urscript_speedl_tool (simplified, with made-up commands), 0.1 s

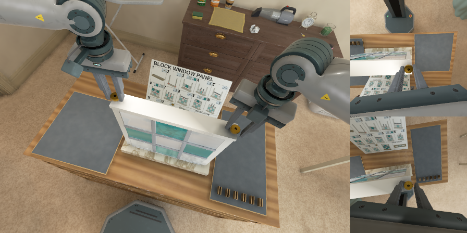R 230 443 212, 0 100 0, 86 0 -52, 39. L -144 441 308, 0 100 0, -99 0 13, 29. Base. Camera 878, 9 87 48, 100 -10 0

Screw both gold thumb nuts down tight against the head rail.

right: speedl(in_tool([0.000, -0.005, 0.008, 0.01, -0.01, -2.09]), a=5)
right: rq_move(178)
left: speedl(in_tool([-0.013, -0.007, 0.001, -0.01, 0.02, 2.05]), a=5)
left: rq_move(211)
set_base([0.000, 0.000, 0.00])
